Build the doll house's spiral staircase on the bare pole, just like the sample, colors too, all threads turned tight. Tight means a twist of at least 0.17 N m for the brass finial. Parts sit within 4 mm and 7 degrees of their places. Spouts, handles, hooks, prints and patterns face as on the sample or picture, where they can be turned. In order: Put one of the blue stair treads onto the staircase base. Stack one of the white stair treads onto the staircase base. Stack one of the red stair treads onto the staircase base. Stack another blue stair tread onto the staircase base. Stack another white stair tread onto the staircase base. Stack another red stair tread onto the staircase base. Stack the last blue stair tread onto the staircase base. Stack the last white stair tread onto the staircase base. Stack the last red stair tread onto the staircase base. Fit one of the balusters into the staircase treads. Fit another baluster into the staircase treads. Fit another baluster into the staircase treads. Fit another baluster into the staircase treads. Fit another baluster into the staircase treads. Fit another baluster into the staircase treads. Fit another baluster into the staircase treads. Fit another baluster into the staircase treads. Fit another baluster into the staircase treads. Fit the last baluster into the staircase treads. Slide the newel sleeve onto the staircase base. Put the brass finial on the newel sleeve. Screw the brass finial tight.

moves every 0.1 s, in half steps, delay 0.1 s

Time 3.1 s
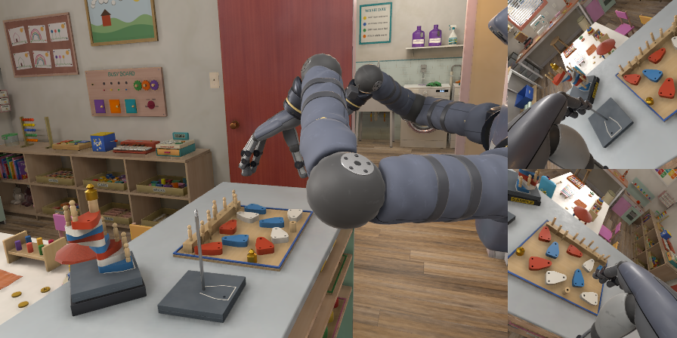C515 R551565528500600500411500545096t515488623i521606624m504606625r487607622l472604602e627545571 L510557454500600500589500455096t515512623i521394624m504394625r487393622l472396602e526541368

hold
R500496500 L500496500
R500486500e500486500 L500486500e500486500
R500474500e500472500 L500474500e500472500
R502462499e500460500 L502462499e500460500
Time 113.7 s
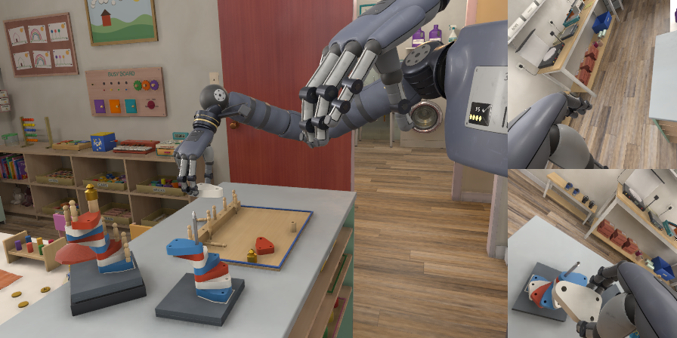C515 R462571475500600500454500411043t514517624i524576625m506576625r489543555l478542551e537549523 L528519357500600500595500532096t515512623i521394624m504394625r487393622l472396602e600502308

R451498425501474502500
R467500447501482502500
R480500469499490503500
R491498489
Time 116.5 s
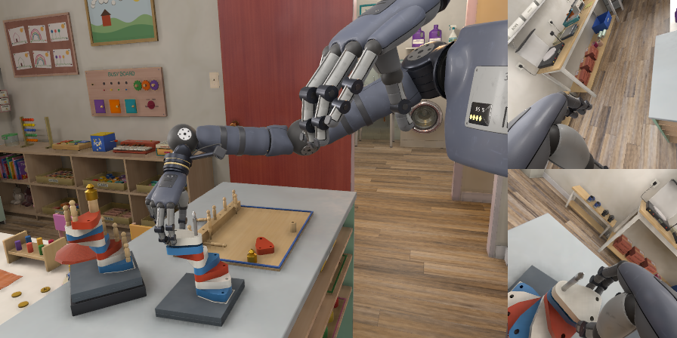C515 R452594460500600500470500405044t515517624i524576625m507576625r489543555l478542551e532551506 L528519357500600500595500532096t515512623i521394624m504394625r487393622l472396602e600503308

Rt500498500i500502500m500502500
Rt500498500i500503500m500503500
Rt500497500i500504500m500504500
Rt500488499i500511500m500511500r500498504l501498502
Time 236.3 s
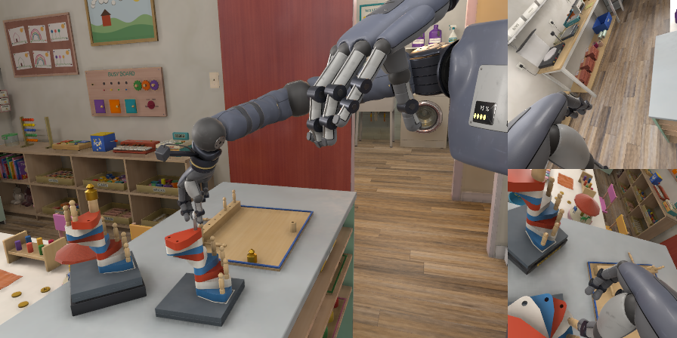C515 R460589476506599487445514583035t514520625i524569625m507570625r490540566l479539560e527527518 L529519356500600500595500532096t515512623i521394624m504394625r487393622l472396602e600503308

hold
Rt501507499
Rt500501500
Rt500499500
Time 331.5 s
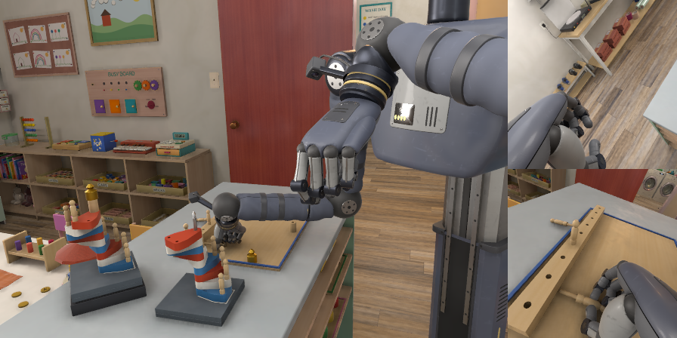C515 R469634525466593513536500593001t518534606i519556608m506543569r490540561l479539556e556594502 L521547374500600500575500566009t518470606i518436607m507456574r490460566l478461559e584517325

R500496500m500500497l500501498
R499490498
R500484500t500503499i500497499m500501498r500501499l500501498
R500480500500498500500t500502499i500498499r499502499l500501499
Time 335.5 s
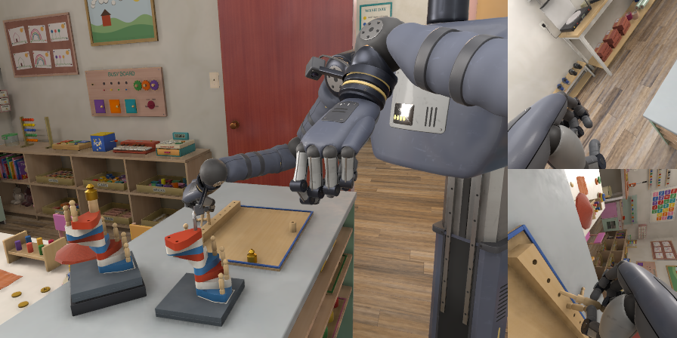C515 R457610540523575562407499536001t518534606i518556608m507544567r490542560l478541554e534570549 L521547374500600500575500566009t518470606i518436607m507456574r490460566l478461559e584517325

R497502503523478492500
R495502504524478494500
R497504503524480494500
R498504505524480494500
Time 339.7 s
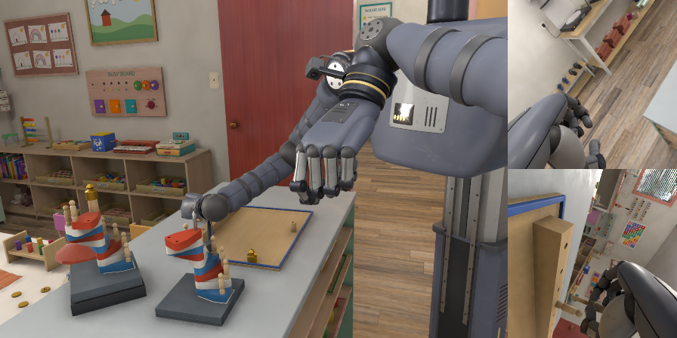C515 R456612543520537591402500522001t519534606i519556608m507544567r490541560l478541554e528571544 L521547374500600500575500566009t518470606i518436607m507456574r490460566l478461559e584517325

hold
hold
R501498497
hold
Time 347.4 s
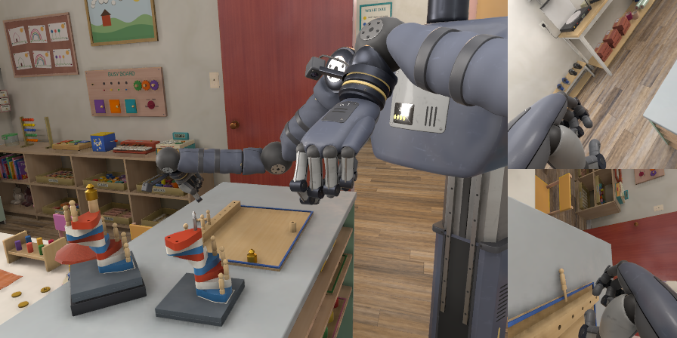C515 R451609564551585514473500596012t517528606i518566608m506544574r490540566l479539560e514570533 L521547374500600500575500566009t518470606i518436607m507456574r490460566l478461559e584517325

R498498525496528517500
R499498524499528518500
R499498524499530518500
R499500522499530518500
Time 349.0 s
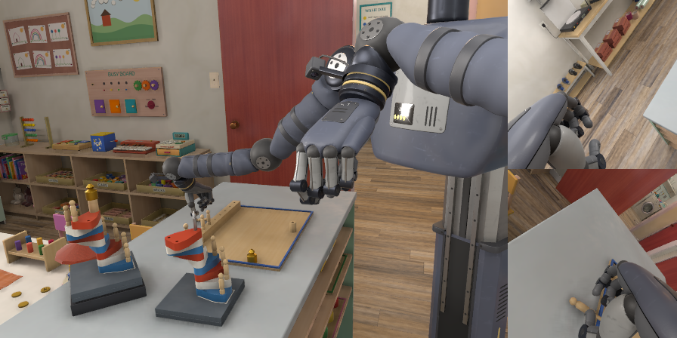C515 R449628578516599494537500593012t517528606i518566608m506544574r490540566l479539560e507566529 L521547374500600500575500566009t518470606i518436607m507456574r490460566l478461559e584517325

hold
R500512500
R500522500
R500526500
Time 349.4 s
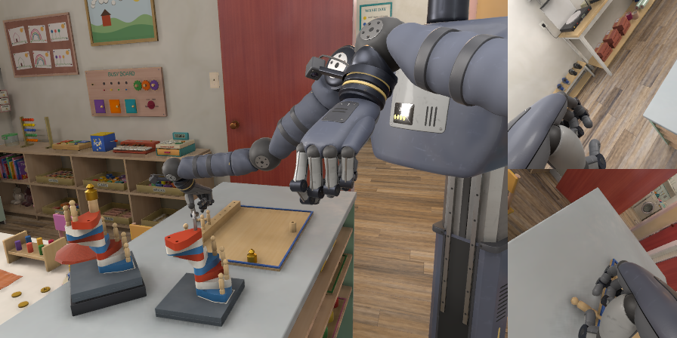C515 R449630578516598494537500593012t517528606i518566608m506544574r490540566l479539560e506565529 L521547374500600500575500566009t518470606i518436607m507456574r490460566l478461559e584517325

R501526502
R500524500
R500520500
hold
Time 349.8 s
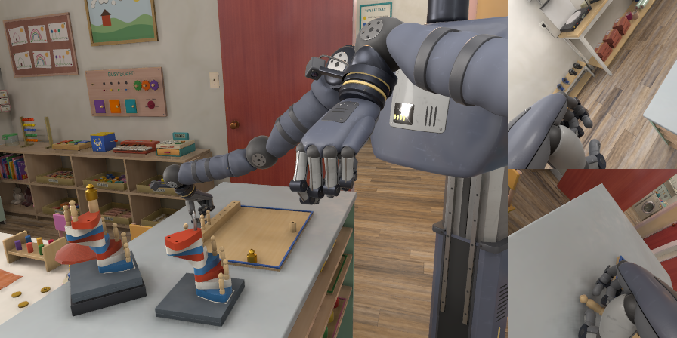C515 R449636578516598494537500593012t517528606i518566608m506544574r490540566l479539560e504564528 L521547374500600500575500566009t518470606i518436607m507456574r490460566l478461559e584517325

R500502500
hold
Rt500505501i500495500
hold
Rt500504500i500495500
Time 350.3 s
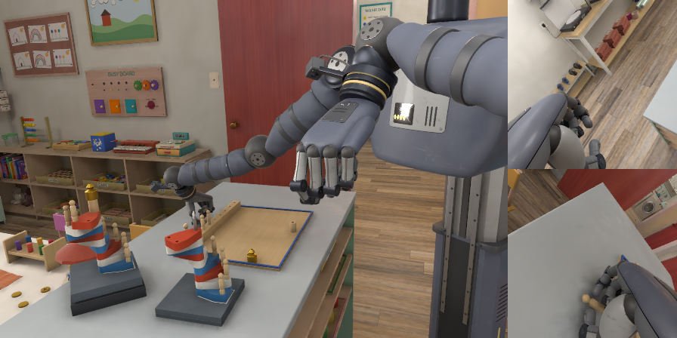C515 R449636578516598494537500593009t517530607i518564608m506544574r490540566l479539560e504564528 L521547374500600500575500566009t518470606i518436607m507456574r490460566l478461559e584517325

Ri501494500
Rt500501500
Rt500502500i501494500
Rt500503500i500494500
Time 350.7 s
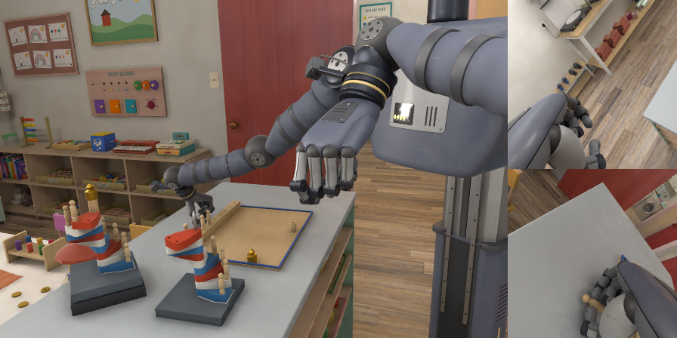C515 R449636578516598494537500593003t517533607i519558608m506544574r490540566l479539560e504564528 L521547374500600500575500566009t518470606i518436607m507456574r490460566l478461559e584517325

Rt500500499i500498499r500500499l500500499
Rt501502498i501497497m500500497r500500497l500500497
Rt501503497l501500497
Rt501505498i501496498m500500497r500500497
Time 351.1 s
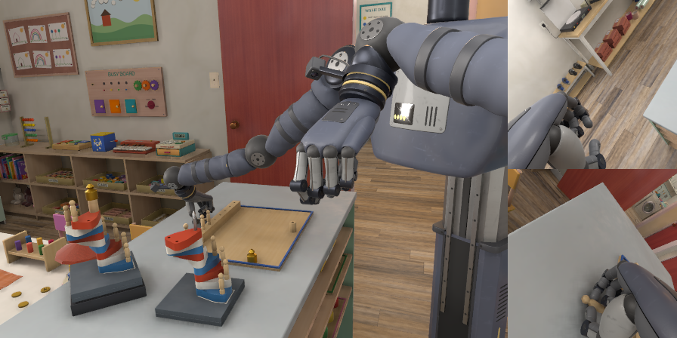C515 R449636578516598494537500593001t518534606i519556608m506544572r490540564l479539558e504564528 L521547374500600500575500566009t518470606i518436607m507456574r490460566l478461559e584517325

Rm500500497r500500497l501501497
Rm500500497
Rm500500497r500500497l500500498
Rm500500497r500500497l500500498
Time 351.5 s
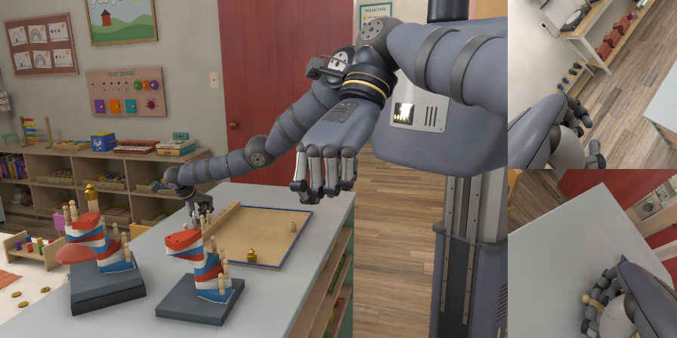C515 R449636578516598494537500593001t518534606i519556608m507544569r490540561l479540555e504564528 L521547374500600500575500566009t518470606i518436607m507456574r490460566l478461559e584517325

R500496500
R500490500m500500497r500501498l500501498
R500484500
R500482500
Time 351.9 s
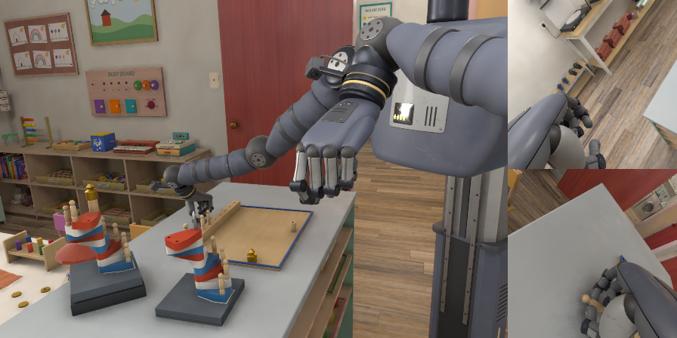C515 R449634578516598494537500593001t518534606i519556608m507544565r490541558l479541553e505564528 L521547374500600500575500566009t518470606i518436607m507456574r490460566l478461559e584517325

R502480499m500501499r499501499
R502478499
R507468497
R518456490501502502500
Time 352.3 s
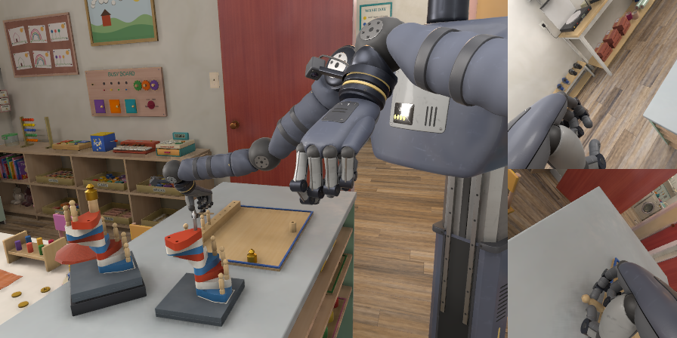C515 R449629578516599494537500593001t518534606i519556608m507545564r490542558l478541552e508567529 L521547374500600500575500566009t518470606i518436607m507456574r490460566l478461559e584517325

R538454477502504504500e562544513
R559464464502506506500
R576480455503508507500
R587492448503508507500
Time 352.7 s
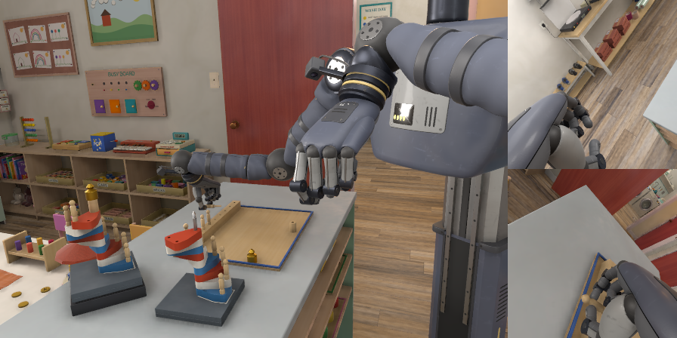C515 R458621572512599495540500592001t518534606i519556608m507545564r490542558l478541552e518574531 L521547374500600500575500566009t518470606i518436607m507456574r490460566l478461559e584517325

R588506447503510507500
R587520448503510507500
R582536452503510507500
R575548457505508507500
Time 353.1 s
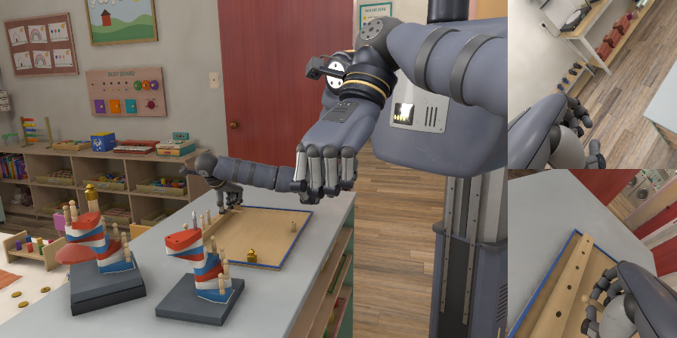C515 R476624561505600497546500589001t518534606i519556608m507545564r490542558l478541552e538586526 L521547374500600500575500566009t518470606i518436607m507456574r490460566l478461559e584517325

R559548466504506505500
R537536475502504504500e543510484
R519520488
R508508494
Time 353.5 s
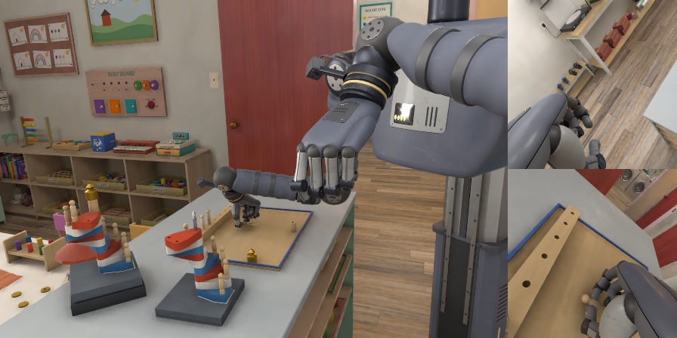C515 R487632555501600499549500587001t518534606i519556608m507545564r490542558l478541552e553591519 L521547374500600500575500566009t518470606i518436607m507456574r490460566l478461559e583517325

R502502499
hold
hold
R500502500
R500506500t500502499r500501500
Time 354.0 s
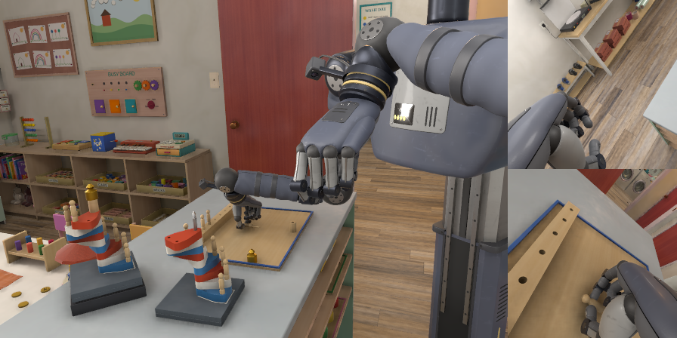C515 R488633555502600499549500587001t518534606i519556608m507545564r490542558l478541552e554591519 L521547374500600500575500566009t518470606i518436607m507456574r490460566l478461559e584517325

R500508500t500501500i500499500r500501500
Rt500499500i500501500r500499500
Rt500498500i500502500r500499500
Rt500496501i500503499
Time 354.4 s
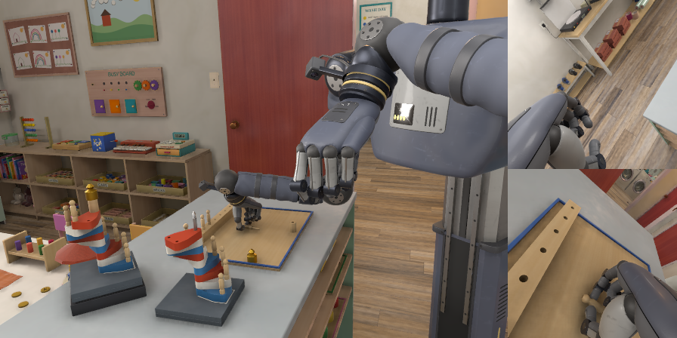C515 R488634555502600499549500587003t518533606i519557609m507545564r490541558l478541552e554591519 L521547374500600500575500566009t518470606i518436607m507456574r490460566l478461559e584517325

Rt500495501i500504499
Rt500494500i499509500m500499504r500500503l500500502
Rt500497499m500499507r500499504l500499503
Ri499505500m500499507
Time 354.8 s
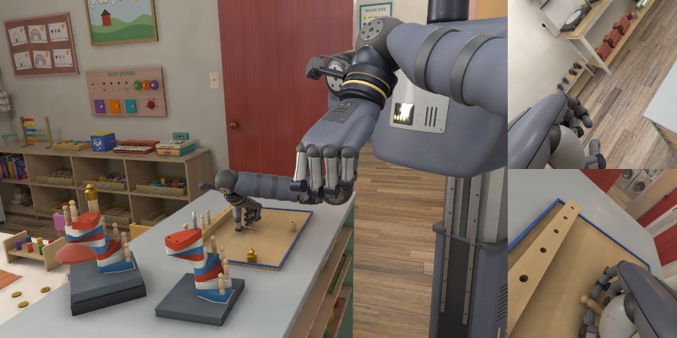C515 R488634555502600499549500587012t518527607i518564608m507544566r490541559l478541553e554591519 L521547374500600500575500566009t518470606i518436607m507456574r490460566l478461559e584517325

Rt499500500m500500506
R500498500r500500502l500500502
R500494500r500500502
R500482500r500500502
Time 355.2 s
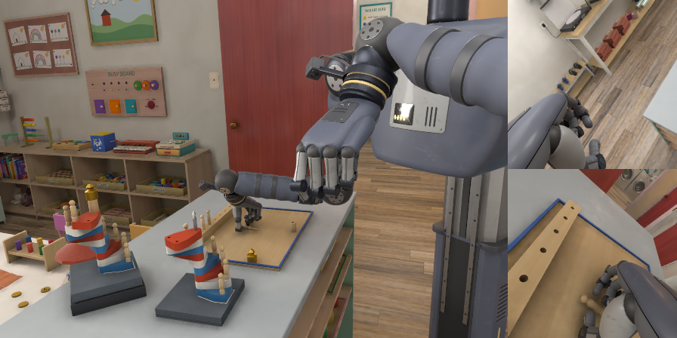C515 R488634554502600499549500587014t517527606i518567608m507544574r490540562l478540556e554591519 L521547374500600500575500566009t518470606i518436607m507456574r490460566l478461559e584517325

R500474500t500501500i499499500r500500503l501499503
R501472502501494502500t501503499i500497499m500500499r500500502l501499502
R502476506500486504500t500501500i500499500m500500501r500500502l501500502
R506484508499478509500
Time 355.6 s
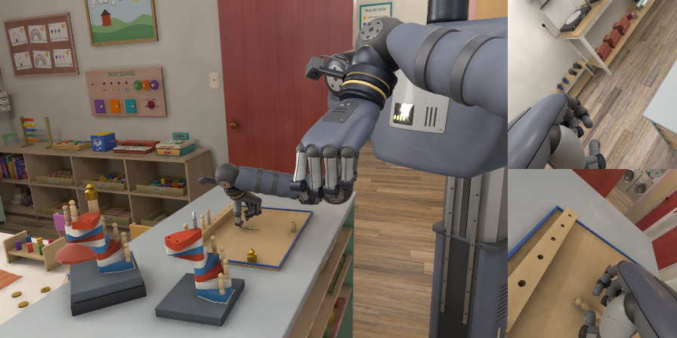C515 R488629555501600499547500588011t517528606i517566607m507544573r490540565l479539559e554591520 L521547374500600500575500566009t518470606i518436607m507456574r490460566l478461559e584517325

R509492511499472513500
R510496513497468514500
R509498511495466515500e562486524
R507498510495466515500e564478538
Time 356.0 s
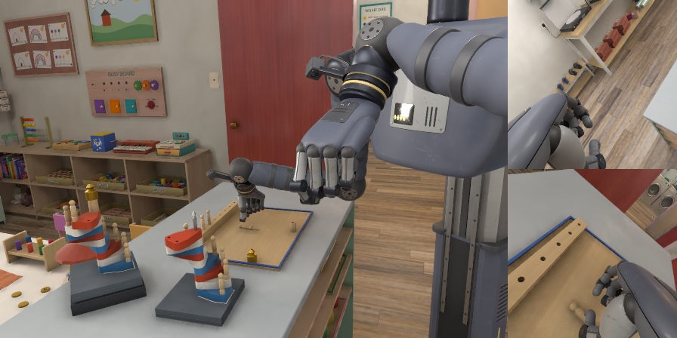C515 R489627557491599496523506597012t517528606i517566608m507544575r490540566l479539560e568589524 L521547374500600500575500566009t518470606i518436607m507456574r490460566l478461559e584517325

R507500510497466512500e562470548
R507500510496466510500e557470541
R507500510494466511500e552472530
R506500508494466511500e550474525
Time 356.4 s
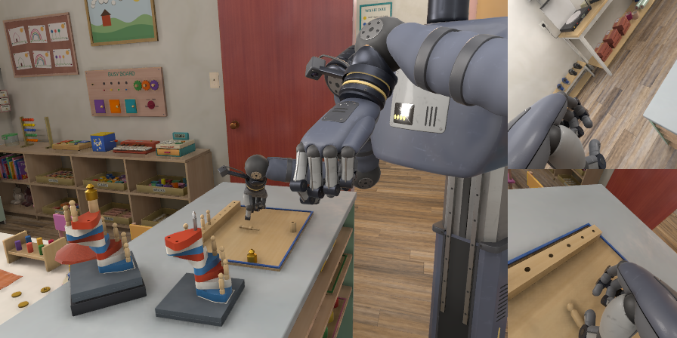C515 R490627559484598490497510599012t517528606i517566608m507544575r490540566l479539560e580583533 L521547374500600500575500566009t518470606i518436607m507456574r490460566l478461559e584517325

R505500507494466511500e545472524
R502500506493466509500
R503500507495466509500
R502500506494466507500
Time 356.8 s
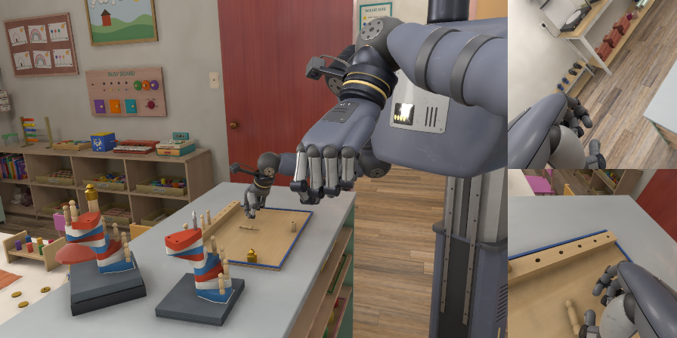C515 R491627560481596482475513596012t517528606i517566608m507544575r490540566l479539560e587578537 L521547374500600500575500566009t518470606i518436607m507456574r490460566l478461559e584517325

R502500504494466507500e525472522
R499500503494464507500
R499500503496464506500
R498500501495464504500
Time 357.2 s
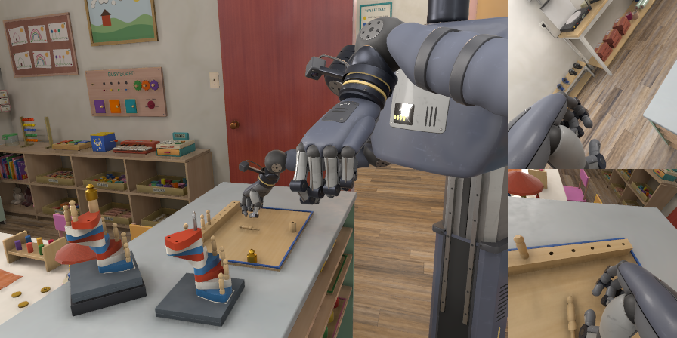C515 R491627560483595473450515585012t517528606i517566608m507544575r490540566l479539560e592572543 L521547374500600500575500566009t518470606i518436607m507456574r490460566l478461559e584517325

R499500498495464504500
R497500499495464504500
R497500497497464503500e495470530
R496500495499464503500e494486518
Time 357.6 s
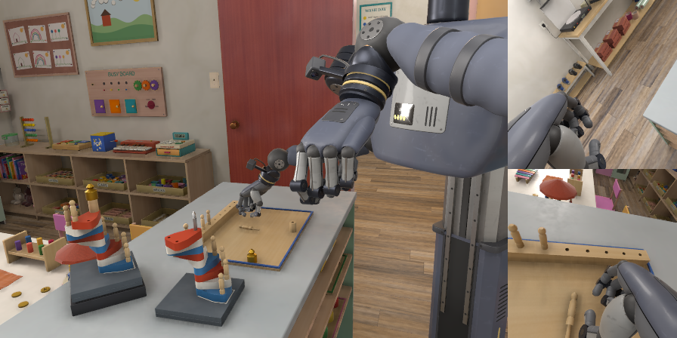C515 R491627560488593466429516568012t517528606i517566608m507544575r490540566l479539560e593563552 L521547374500600500575500566009t518470606i518436607m507456574r490460566l478461559e584517325

R495500493499464503500e492492512
R495500493499466503500e489494511
R495500493499466503500e488498507
R494500492501466502500e486506504
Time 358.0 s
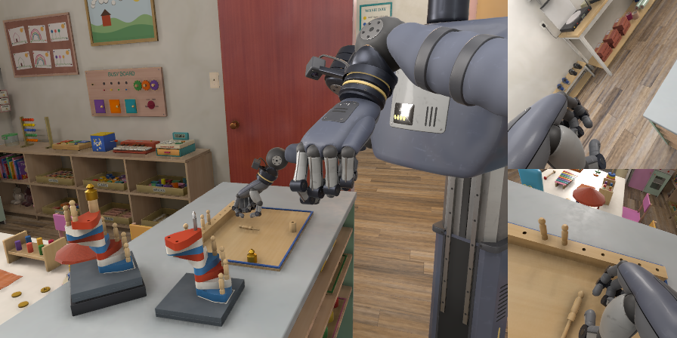C515 R490627559495593463413514547012t517528606i517566608m507544575r490540566l479539560e591560555 L521547374500600500575500566009t518470606i518436607m507456574r490460566l478461559e584517325

R494500492502466504500e486508502
R493498490502468504500e483500507
R493500490502468504500
R494500492502468504500
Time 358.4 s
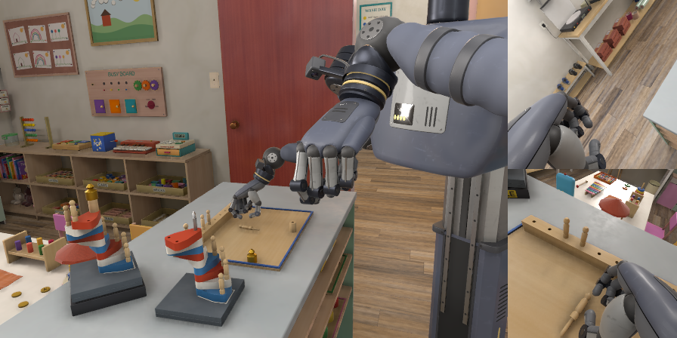C515 R489626557502593464404512525012t517528606i517566608m507544575r490540566l479539560e588561556 L521547374500600500575500566009t518470606i518436607m507456574r490460566l478461559e584517325

R494500492502468504500
R496500491502468504500
R495500489500468504500
R496500491500470504500
